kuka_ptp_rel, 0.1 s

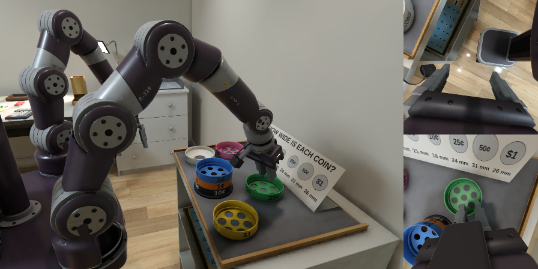R joints 8 20 12 100 14 24 -25, 543 -237 102, 42 4 -91, 9 -100 0, 22. L joints 24 2 15 132 30 41 39, 299 215 69, 3 -34 -94, -100 3 -5, 94. Torso joints 551. Camera 21 -601 486, 55 73 -40, 80 -60 1

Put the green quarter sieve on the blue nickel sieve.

R: PTP_REL {A1 0.57, A2 1.56, A3 0.03, A4 -1.17, A5 -1.10, A6 -0.64, A7 2.34}
L: PTP_REL {A1 0.04, A2 -0.04, A3 0.01, A4 0.04, A5 0.01, A6 0.00, A7 -0.05}
